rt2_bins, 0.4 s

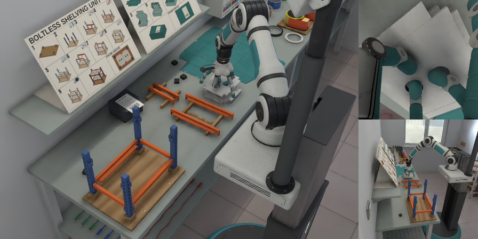R 493 -407 59, 1 0 -100, 0 -100 0, 21, tips 0 -16 129, 90 -29 145, 15 13 132, -15 13 132, -89 -29 145. Base. Camera -273 1051 1417, 41 -59 -70, -82 -57 1

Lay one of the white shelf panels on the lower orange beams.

0 127 157 142 126 128 146 244 128 128 128 128 128 128 128 128 128 128 128 128 128 128 128 128 128 128
